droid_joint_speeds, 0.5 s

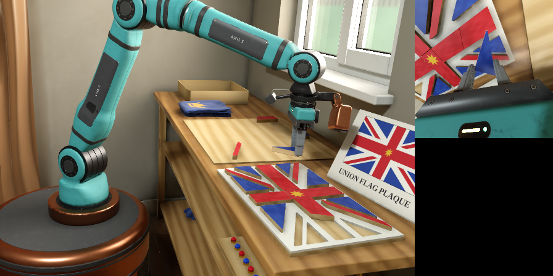R joints 64 19 88 0 73 -28, 399 -700 842, 0 1 -100, 60 80 0, 41. Camera -480 -1409 1202, 59 75 -30, 79 -61 5

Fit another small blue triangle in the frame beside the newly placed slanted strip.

[0.20, 0.27, -0.42, 0.00, 0.14, 0.25, 0.72]
